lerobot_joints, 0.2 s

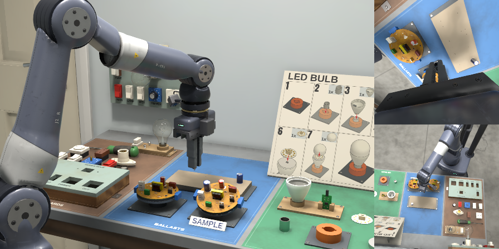R joints 13 26 82 0 72 72, 491 -100 99, 0 1 -100, 100 8 0, 9. Torso joints 362. Camera -450 -854 561, 74 61 -29, 63 -77 -1
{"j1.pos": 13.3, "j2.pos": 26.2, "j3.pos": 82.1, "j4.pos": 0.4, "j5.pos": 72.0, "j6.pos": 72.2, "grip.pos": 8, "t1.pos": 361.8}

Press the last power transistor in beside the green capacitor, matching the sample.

{"j1.pos": 13.4, "j2.pos": 22.8, "j3.pos": 86.8, "j4.pos": 0.2, "j5.pos": 70.8, "j6.pos": 46.6, "grip.pos": 0, "t1.pos": 361.8}
